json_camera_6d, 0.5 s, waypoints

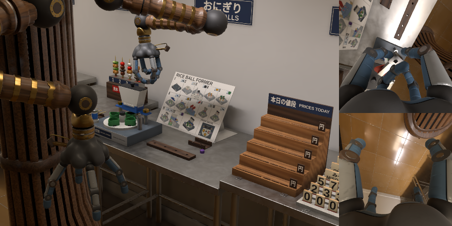R -232 232 1296, -1 95 32, 92 -12 37, 195, tips 0 -110 179, 109 0 179, 0 109 179, -109 0 179. L -100 -159 2225, 9 99 14, 47 8 -88, 0, tips 0 35 179, 23 0 176, 0 25 126, -23 0 176. Base. Camera 883, 1 -95 -33
{"right": {"position": [-0.232, 0.232, 1.296], "rotation": [-0.385, -0.303, 0.872, 0.923, -0.117, 0.367], "gripper": 0.195, "thumb": [0.000, -0.110, 0.179], "index": [0.109, 0.000, 0.179], "middle": [0.000, 0.109, 0.179], "ring": [-0.109, 0.000, 0.179]}, "left": {"position": [-0.100, -0.159, 2.225], "rotation": [0.877, -0.150, 0.456, 0.471, 0.082, -0.878], "gripper": 0.000, "thumb": [0.000, 0.035, 0.179], "index": [0.023, 0.000, 0.176], "middle": [0.000, 0.025, 0.126], "ring": [-0.023, 0.000, 0.176]}, "base": [0.000, 0.000, 0.000]}

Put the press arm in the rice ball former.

{"right": {"position": [-0.232, 0.232, 1.296], "rotation": [-0.385, -0.304, 0.872, 0.923, -0.118, 0.367], "gripper": 0.195, "thumb": [0.000, -0.110, 0.179], "index": [0.109, 0.000, 0.179], "middle": [0.000, 0.109, 0.179], "ring": [-0.109, 0.000, 0.179]}, "left": {"position": [-0.151, -0.092, 2.216], "rotation": [0.669, -0.230, 0.707, 0.728, 0.011, -0.686], "gripper": 0.000, "thumb": [0.000, 0.035, 0.179], "index": [0.010, 0.000, 0.168], "middle": [0.000, 0.025, 0.126], "ring": [-0.010, 0.000, 0.168]}, "base": [0.000, -0.001, 0.000]}
